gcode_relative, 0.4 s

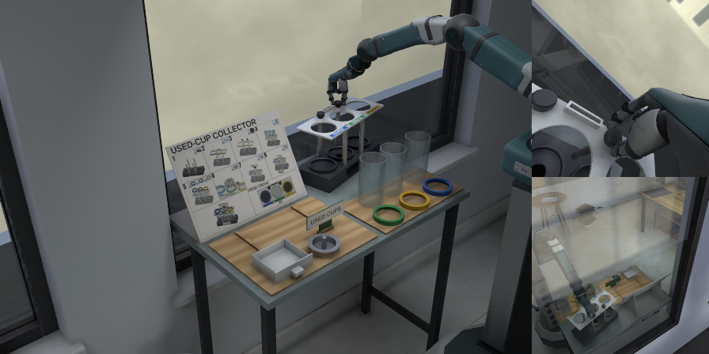R 26 -761 228, 0 0 -100, -6 -100 0, 4, tips 4 32 125, 28 58 126, 7 44 69. Base. Camera 1557 541 1077, -58 -64 -50, -73 68 -3

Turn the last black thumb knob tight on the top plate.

G91 G1 X0.0 Y0.0 Z0.0 A0.0 B0.0 C0.0 S0.0
M100 (thumb) 3.9 1.3 -3.1
M100 (index) -2.7 0.4 -0.8
